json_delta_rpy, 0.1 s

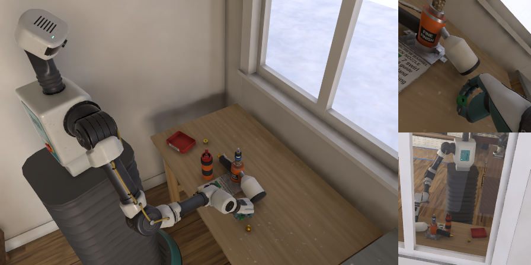R 394 -452 43, 0 0 -100, 97 -24 0, 21, tips 15 28 124, 24 64 125, 6 65 125, -10 42 56, -22 42 51. Base. Camera -225 -914 1213, 49 56 -66, 72 -69 -5

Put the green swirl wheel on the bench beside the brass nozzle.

{"arm": {"position": {"x": 0.1, "y": 0.4, "z": -6.0}, "grip": 0.06}}
